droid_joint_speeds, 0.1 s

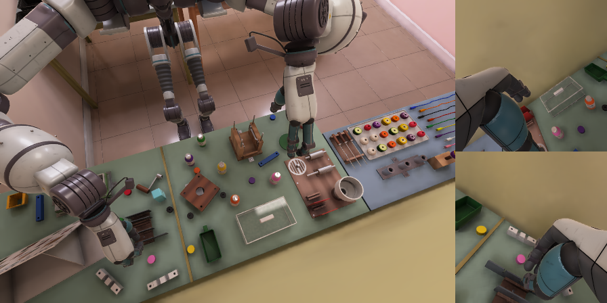R joints 116 52 -85 97 58 -62 48, 868 -253 80, -1 0 -100, 100 6 -1, 4, tips 22 46 151, 30 69 153, 6 72 153. L joints 111 55 -51 118 63 -97 52, 724 238 300, 0 0 -100, -100 0 0, 119, tips 22 14 152, 30 -130 154, 6 -130 154. Torso joints 290. Base. Camera 957 14 767, -41 12 -91, 27 96 0

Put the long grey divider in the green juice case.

[-0.02, 0.00, 0.00, -0.02, -0.01, 0.02, 0.00, 0.89, 0.000, 0.000, 0.000, 0.000, 0.000, 0.000, 0.000, 0.000, 0.000, 0.00, 0.00, 0.00, 0.00, 0.00, 0.00, 0.00, 0.00, 0.000, 0.000, 0.000, 0.000, 0.000, 0.000, 0.000, 0.000, 0.000, 0.000, 0.000, 0.000, 0.00]
